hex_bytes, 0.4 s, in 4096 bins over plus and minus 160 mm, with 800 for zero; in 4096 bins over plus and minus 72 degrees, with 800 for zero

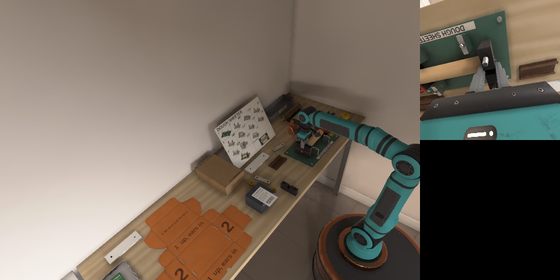R 425 1179 1257, 0 100 0, -70 0 -72, 24. Base. Camera 1269, -8 64 76, 99 13 0

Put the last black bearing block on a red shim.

7FE8027DE800800800A5E800800800
